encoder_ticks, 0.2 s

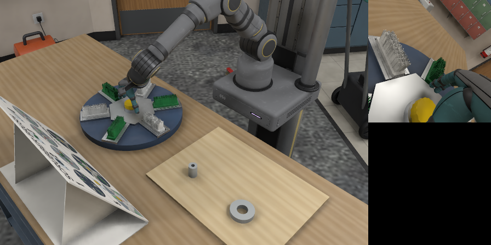R joints 8 35 7 81 -43 73 111, 531 -136 53, 1 -1 -100, -13 -99 1, 81, tips 12 -11 103, 18 89 104, 3 90 105. Torso joints 488. Base. Camera 1036 654 726, -53 -56 -63, -73 69 0
2142,2446,2125,2970,1554,2881,3315,81,12,-11,103,18,89,104,3,90,105,488,0,0,2048

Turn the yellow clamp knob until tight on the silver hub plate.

2143,2438,2126,2963,1557,2892,3305,81,12,-11,104,18,89,104,3,90,105,488,0,0,2048
